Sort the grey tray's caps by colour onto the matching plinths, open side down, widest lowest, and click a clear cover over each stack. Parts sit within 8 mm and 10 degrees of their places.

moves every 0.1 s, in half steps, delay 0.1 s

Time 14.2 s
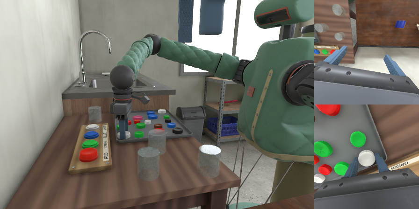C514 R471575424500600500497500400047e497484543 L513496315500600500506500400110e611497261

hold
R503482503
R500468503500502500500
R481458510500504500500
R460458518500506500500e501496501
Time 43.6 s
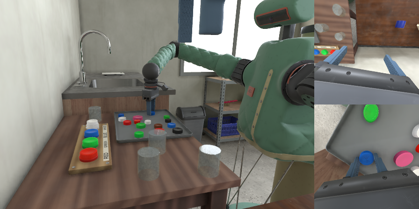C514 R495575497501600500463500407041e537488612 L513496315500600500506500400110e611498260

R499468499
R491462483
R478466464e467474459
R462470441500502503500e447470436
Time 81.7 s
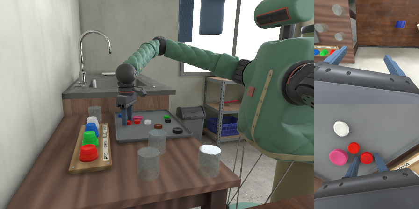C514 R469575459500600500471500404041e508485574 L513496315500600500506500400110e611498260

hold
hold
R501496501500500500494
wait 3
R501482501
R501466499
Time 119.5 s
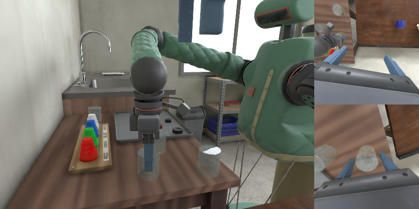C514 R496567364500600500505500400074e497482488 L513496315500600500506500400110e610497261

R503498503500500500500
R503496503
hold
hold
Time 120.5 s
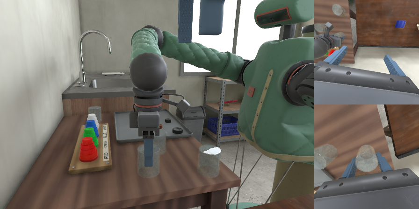C514 R496563365500600500506500400057e497479489 L513496315500600500506500400110e610497261

R443442521e501492511
R422446530e499496516
R411454533e497504516
R407458535e495510512
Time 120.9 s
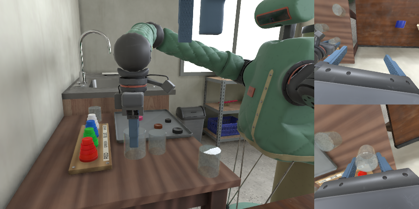C514 R485553368500600500506500400057e497477493 L513496315500600500506500400110e610497261

R405464533e495512509
R405470533
R412478531
R422488530
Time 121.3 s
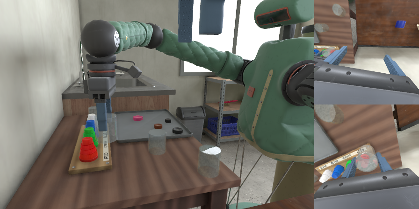C514 R465546375501600500506500400057e497477498 L513496315500600500506500400110e610497261

R449502521
R472510513
R492508506
hold
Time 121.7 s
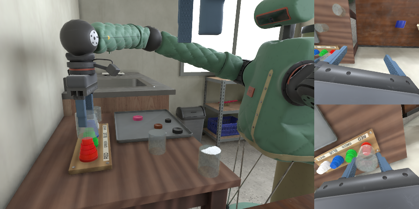C514 R453547379500600500506500400057e495480499 L512496315500600500506500400110e611497261

hold
hold
R501510501
R501524501
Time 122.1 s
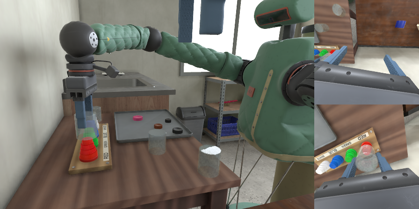C514 R453547379500600500506500400057e495481499 L513496315500600500506500400110e610497261

R503536500
R504540501
R503534503e495524485
R502524504
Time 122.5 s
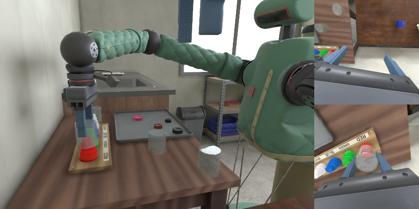C514 R453554379500600500506500400057e494484499 L512496315500600500506500400110e610497261

R501516501
R503516503
R501514501
R500514503
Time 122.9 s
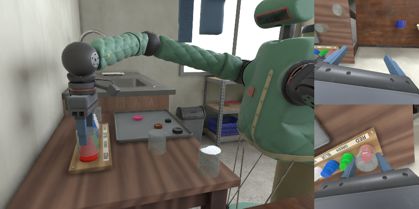C514 R453560379500600500506500400057e494486498 L513496315500600500506500400110e611497261

R500514503
R503512503
R503504503
hold
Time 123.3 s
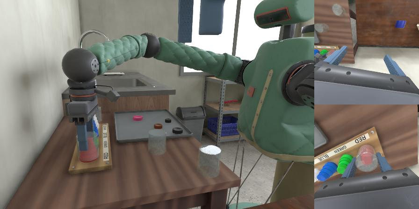C514 R453563379500600500506500400057e493488498 L512496315500600500506500400110e611497261

hold
R501504501
R501512501
R501516501
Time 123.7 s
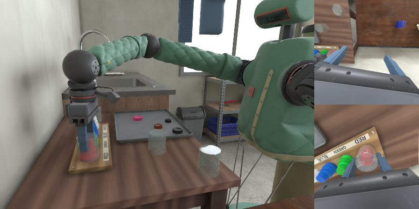C514 R453564379500600500506500400057e493488498 L513496315500600500506500400110e611497261

R504518501
R503520503
R503518503
R503506503
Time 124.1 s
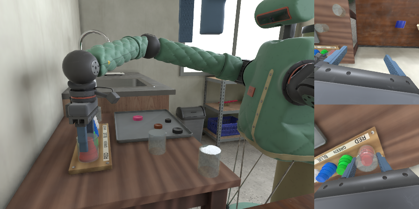C514 R453564379500600500506500400057e493489498 L513496315500600500506500400110e610497261

R504494501
R504492501
hold
hold
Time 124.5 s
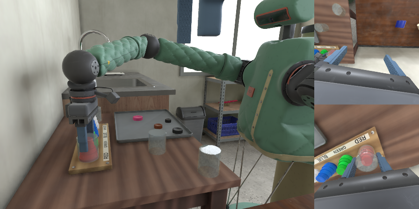C514 R453564379500600500506500400057e493489499 L512497315500600500506500400110e610497261

hold
R503496503
hold
hold
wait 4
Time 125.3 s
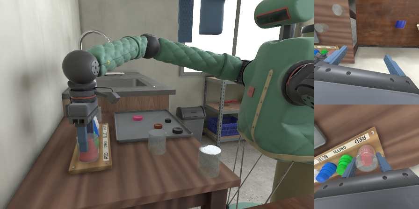C514 R453564379500600500506500400057e493489499 L513496315500600500506500400110e611497261

hold
R503496503500500500518
hold
hold
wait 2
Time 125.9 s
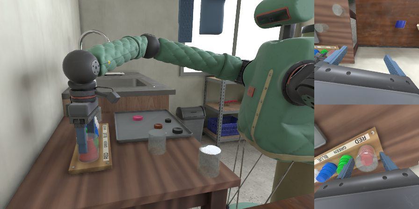C514 R453564379500600500506500400075e493489499 L513496315500600500506500400110e611497261

R501486501
R501464501
R508450500
R520450499
R544462496
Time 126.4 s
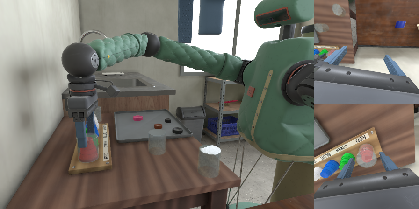C514 R453558379500600500506500400075e494486499 L512496315500600500506500400110e611497261

R573472493
R597480491e507480493
R610486489e508478491
R617490487e508482485
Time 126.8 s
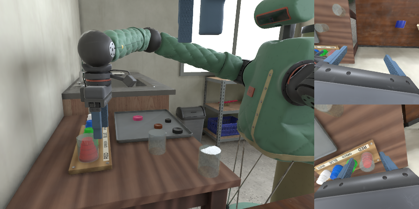C514 R466552377500600500506500400075e495480500 L513496315500600500506500400110e611497261

R615494486e506488481
R615498486e507488477
R616498488
R616498488
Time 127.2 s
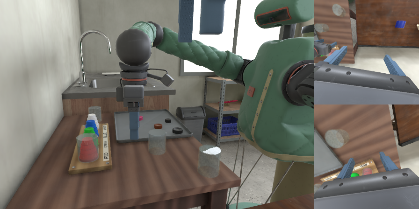C514 R490552374500600500506500400075e497474499 L513496315500600500506500400110e610497261

R614500487
R614504487e509490460
R610508489e511490458
R607510489e510494456
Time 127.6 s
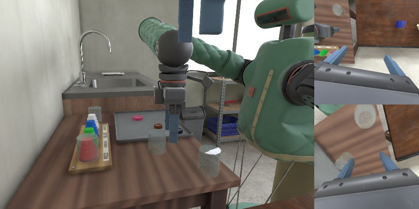C514 R514552371500600500506500400075e500470494 L513496315500600500506500400110e610497261

R601516489e509502454
R577516492
R547518496
R521514500
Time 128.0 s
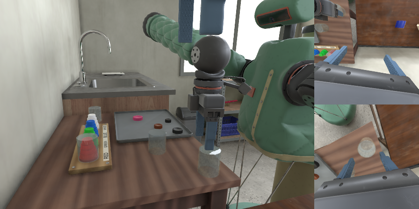C514 R534556368500600500506500400075e502468486 L513496315500600500506500400110e610497261

R509506502
hold
hold
R501500501
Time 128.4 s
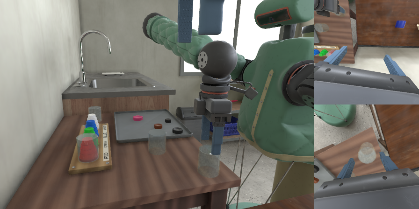C514 R536558368500600500506500400075e502469485 L512496315500600500506500400110e610497261

R501516501
R501532501
R501538501
R501534501
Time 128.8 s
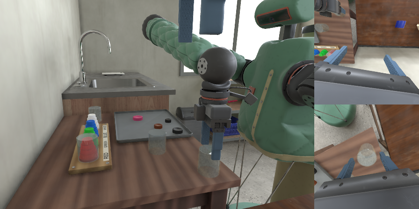C514 R536563368500600500506500400075e501471484 L513496315500600500506500400110e610497261

R503520503
R503510503
hold
hold
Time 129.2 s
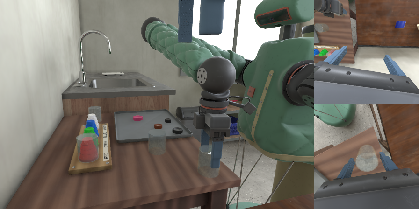C514 R536567368500600500506500400075e501473483 L513496315500600500506500400110e610497261

R501498501500500500468
hold
hold
hold
hold
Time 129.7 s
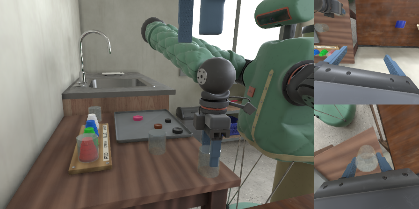C514 R536567368500600500506500400056e501474483 L513496315500600500506500400110e610497261

hold
R501480501
R499462504e504486501
R488452508499502501500
R471454514499504501500
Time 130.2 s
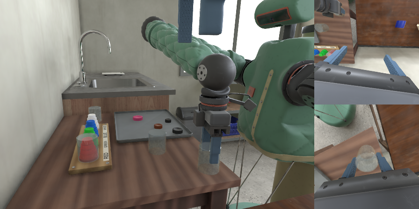C514 R536563368500600500506500400056e502470485 L512496315500600500506500400110e610497261

R443458521500506500500
R417462530500508500500
R404468535500510500500
R403472536500512500500e491508546
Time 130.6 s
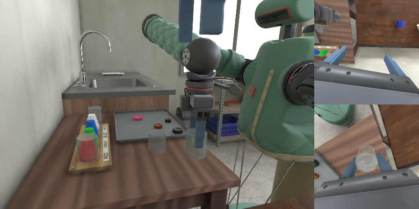C514 R525556372500600500502500400056e500469492 L513496315500600500506500400110e610497261

R401472535500512500500e494506540
R401474535501512501500e493508534
R403476536501512501500e492512533
R400480536500512500500e492516530
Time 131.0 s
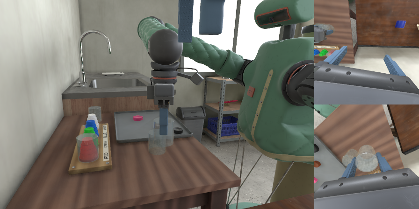C514 R501550380500600500492500400056e499469505 L513496315500600500506500400110e610497261

R400482536499514501500
R400482536499514501500
R400482536501512501500
R399484538501512501500e492518509
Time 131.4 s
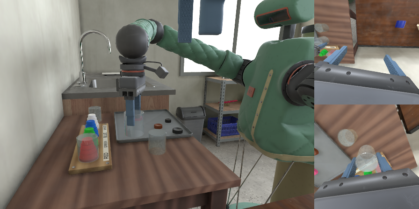C514 R483547386500600500484500401056e498471511 L512496315500600500506500400110e610497261

R399486538499512501500e492518503
R399488538499512501500e492520503
R407496535500510500500e491526495
R419500530501508501500
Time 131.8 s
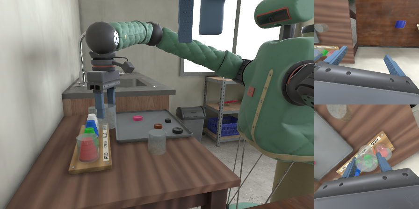C514 R461545394500600500475500403056e497473515 L513496315500600500506500400110e611497261

R444508520500504503500
R470510513
R490506508
R499500504500502500500
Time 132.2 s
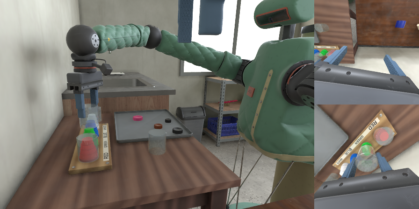C514 R448547398500600500472500404056e496477516 L512496315500600500506500400110e611497261

hold
hold
R504510501
R504524501
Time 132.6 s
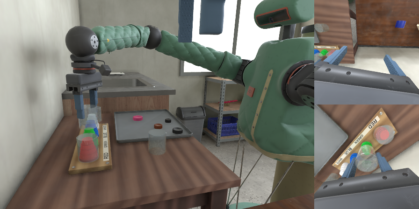C514 R448547398500600500471500404056e496477516 L513496315500600500506500400110e611497261

R503538503
R501540501
R501534501
R503524503
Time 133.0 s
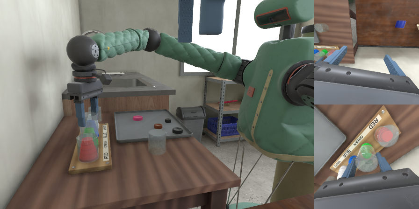C514 R448555398500600500471500404056e494481516 L512496315500600500506500400110e611497261

R503518503
R501514501
R501512501
R500514503
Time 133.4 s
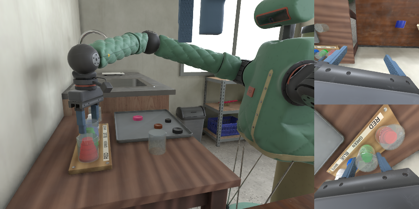C514 R448560398500600500471500404056e494483515 L513496315500600500506500400110e611497261

R500514503
R500512503e495516485
R501506501e498508485
hold
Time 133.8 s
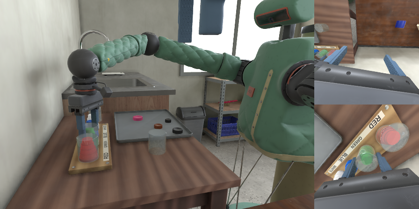C514 R448563398500600500471500404056e493485515 L512496315500600500506500400110e611497261

hold
hold
R503504503
R503512503
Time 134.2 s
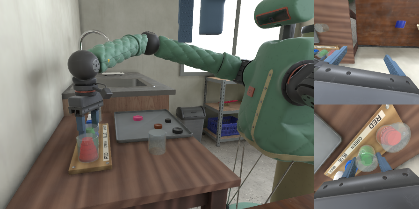C514 R448564398500600500471500404056e493484515 L513496315500600500506500400110e611497261

R501516501
R501520501
R503520500
hold
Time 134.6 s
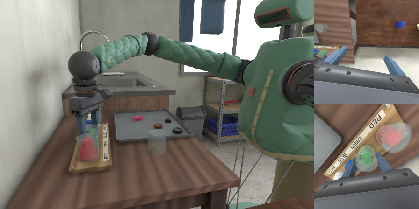C514 R448564398500600500471500404056e493485515 L513496316500600500506500400110e611497261

R501506501
R503494503
R503492503
hold
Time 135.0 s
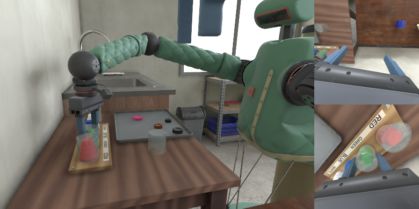C514 R448564398500600500471500404056e493485515 L512497315500600500506500400110e610497261

hold
hold
R503496503
hold
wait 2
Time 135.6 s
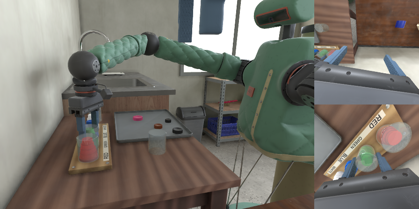C514 R448564398500600500471500404056e493485515 L513496315500600500506500400110e611497261

hold
hold
hold
hold
R503496503500500500518
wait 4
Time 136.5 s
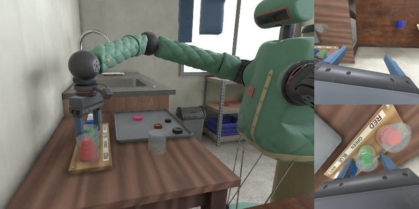C514 R448564399500600500471500404074e493485515 L513496315500600500506500400110e611497261

R501486501
R501468501
R506452500500498500500
R511444502
R534450501500494500500
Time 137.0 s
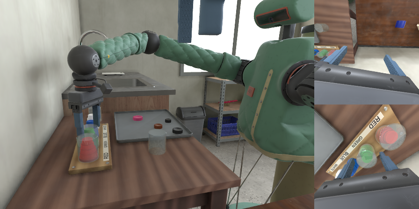C514 R448559398500600500471500404074e494482515 L512496315500600500506500400110e611497261

R564466501500490500500
R589478500500484500500e506482508
R602488500500482500500e506484508
R609494499500480500500e505490507
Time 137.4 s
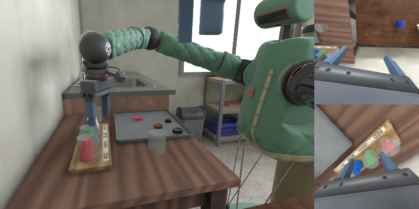C514 R459551398500600500478500402074e496477519 L513496315500600500506500400110e611497261

R610500500499478499500e502496504
R608504500499478499500e500498500
R608508500500480500500e500500494
R603514499501482499500e498504487
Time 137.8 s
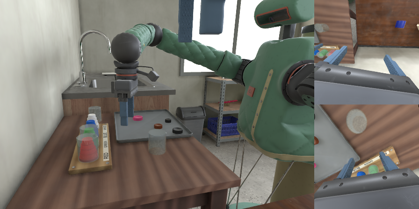C514 R482552398499600500493500400074e497473522 L513496315500600500506500400110e611497261

R595518499501484499500e496508486
R568522499499488499500e494512486
R538522502
R517516502
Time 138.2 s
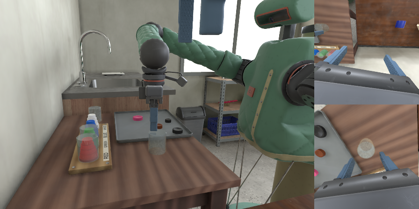C514 R500556397499600500505500400074e497473521 L513496315500600500506500400110e610497261

R507506504501498499500
hold
R501496501500500500500
hold
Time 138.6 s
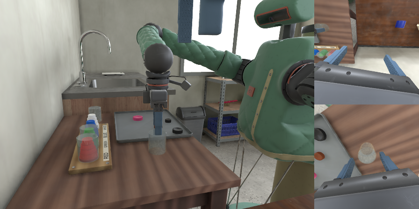C514 R502558397500600500506500400074e497473520 L512496315500600500506500400110e610497261

hold
R500508503
R501526501
R501538501
R501538501
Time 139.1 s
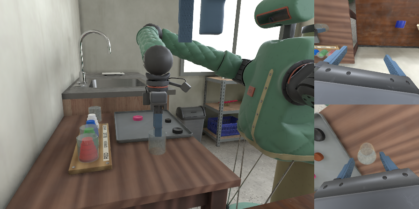C514 R502561397500600500506500400074e496475520 L513496315500600500506500400110e611497261

R501526501
R503514503
R503504503
hold
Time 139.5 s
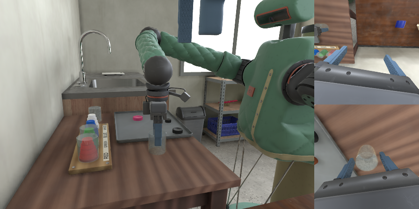C514 R502567397500600500506500400074e495478519 L512496315500600500506500400110e611497261

R501498501500500500469
hold
hold
hold
hold
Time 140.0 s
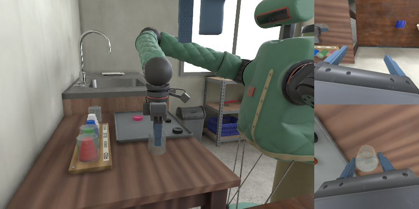C514 R502568397500600500506500400056e495479519 L513496315500600500506500400110e611497261

hold
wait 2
R501478501
R500458503
R485444508499504501500e509480505
